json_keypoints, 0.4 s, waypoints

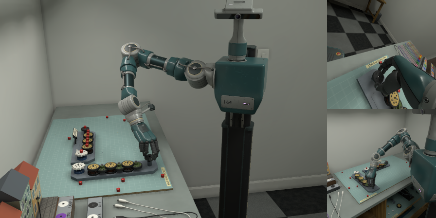R 316 -299 69, 0 0 -100, 49 87 0, 36, tips 15 20 124, 24 72 125, 7 70 125, -10 42 60, -22 40 55. Base. Camera 1489 213 702, -89 -34 -32, -35 94 -1
{"arm": {"points": [315.7, -298.9, 189.3, 302.4, -323.1, 69.3, 329.5, -274.7, 69.3], "thumb": [14.8, 20.3, 124.2], "index": [23.9, 71.8, 125.4], "middle": [6.7, 69.9, 125.3], "ring": [-10.2, 41.6, 60.3], "little": [-21.7, 40.3, 54.8]}, "base": [0.0, 0.0, 0.000]}

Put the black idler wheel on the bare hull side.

{"arm": {"points": [315.6, -299.2, 177.3, 305.7, -317.0, 57.2, 326.2, -280.9, 57.4], "thumb": [15.4, 25.5, 123.5], "index": [23.0, 68.2, 124.7], "middle": [6.2, 67.8, 124.5], "ring": [-10.3, 41.7, 60.3], "little": [-21.3, 40.3, 54.8]}, "base": [-0.3, -0.1, 0.000]}
